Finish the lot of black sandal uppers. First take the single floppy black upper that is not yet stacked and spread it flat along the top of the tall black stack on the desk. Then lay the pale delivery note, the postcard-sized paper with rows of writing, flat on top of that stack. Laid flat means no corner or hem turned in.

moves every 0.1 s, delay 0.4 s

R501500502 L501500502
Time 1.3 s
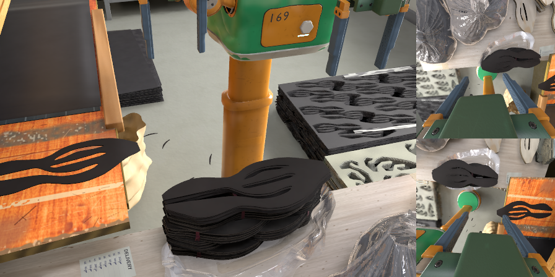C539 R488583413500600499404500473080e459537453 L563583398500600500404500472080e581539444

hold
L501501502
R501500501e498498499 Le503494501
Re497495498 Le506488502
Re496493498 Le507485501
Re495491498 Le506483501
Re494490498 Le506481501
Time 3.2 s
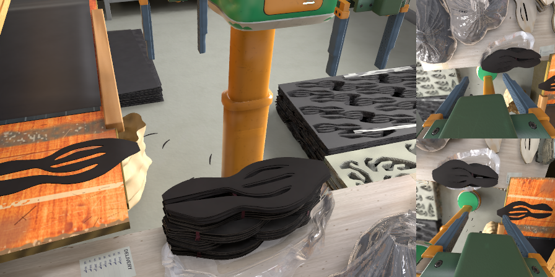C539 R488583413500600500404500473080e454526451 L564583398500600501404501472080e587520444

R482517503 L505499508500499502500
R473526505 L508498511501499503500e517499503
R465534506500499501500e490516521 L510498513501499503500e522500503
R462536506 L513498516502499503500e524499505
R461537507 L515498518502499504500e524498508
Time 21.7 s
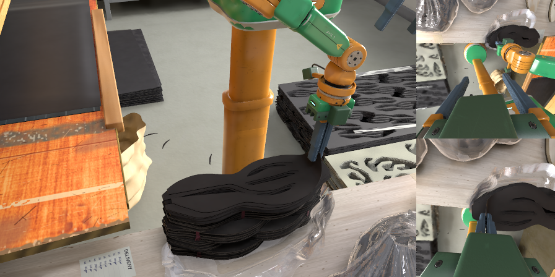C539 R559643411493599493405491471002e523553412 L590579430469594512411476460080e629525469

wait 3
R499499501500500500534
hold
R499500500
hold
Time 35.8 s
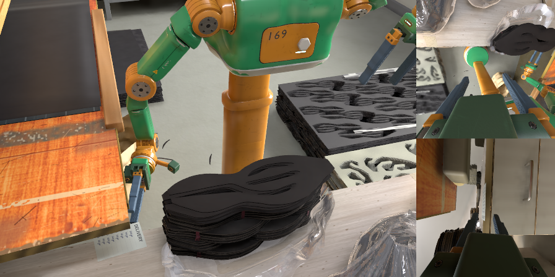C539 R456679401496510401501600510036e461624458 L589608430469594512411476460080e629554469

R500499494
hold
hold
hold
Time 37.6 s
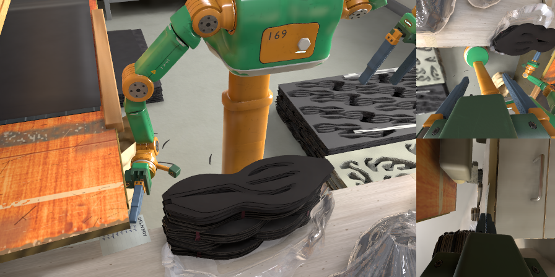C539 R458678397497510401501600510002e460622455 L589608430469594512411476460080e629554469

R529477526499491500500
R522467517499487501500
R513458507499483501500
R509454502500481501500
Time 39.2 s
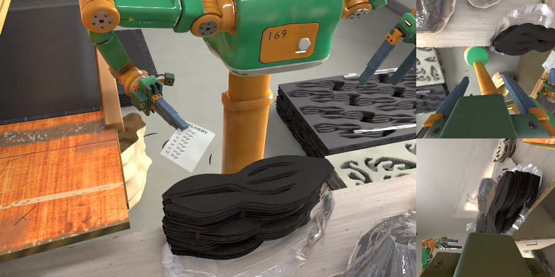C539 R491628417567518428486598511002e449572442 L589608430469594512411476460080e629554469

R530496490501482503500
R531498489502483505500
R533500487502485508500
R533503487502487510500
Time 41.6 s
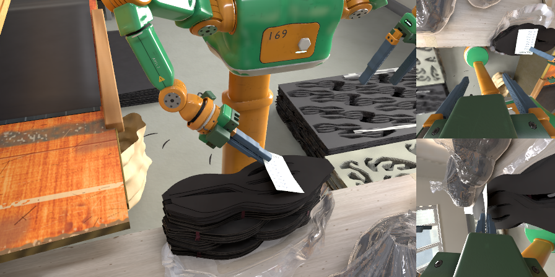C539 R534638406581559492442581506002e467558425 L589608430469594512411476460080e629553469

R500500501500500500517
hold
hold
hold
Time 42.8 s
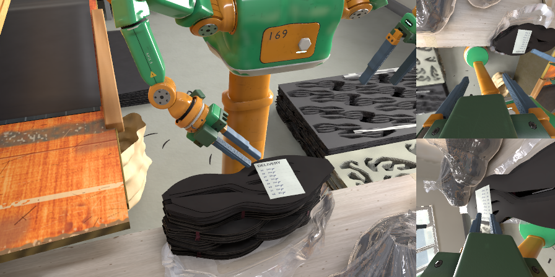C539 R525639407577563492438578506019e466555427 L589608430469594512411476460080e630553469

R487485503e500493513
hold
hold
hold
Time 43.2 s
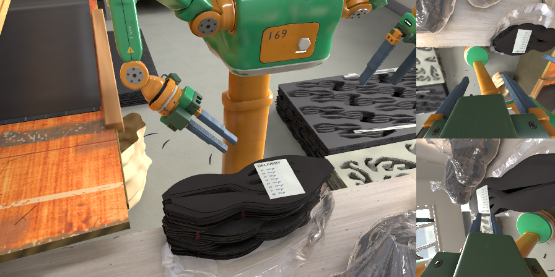C539 R513629408577563491437578506019e465548437 L589608430469594512411476460080e630553469

hold
hold
hold
hold
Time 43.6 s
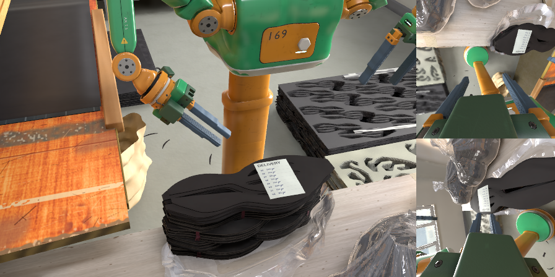C539 R511627408577563492437578506019e465546440 L589608430469594512411476460080e629554469

hold
hold
hold
hold
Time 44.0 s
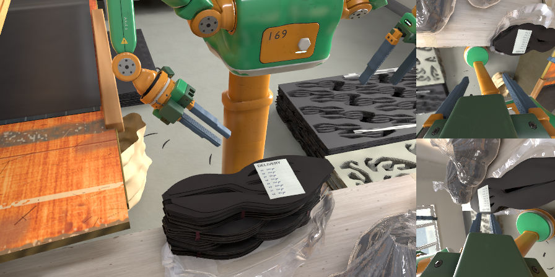C539 R511627409577563492437578506019e465546440 L589608430469594512411476460080e629554469

hold
hold
hold
hold
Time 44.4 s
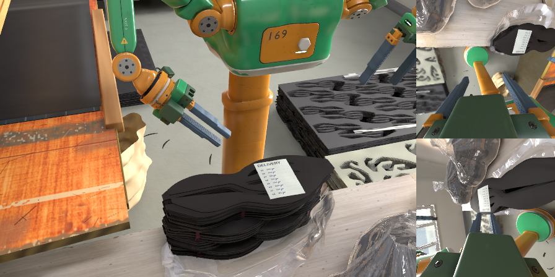C539 R511627408577563492437578506019e465546440 L589608430469594512411476460080e629554469

done
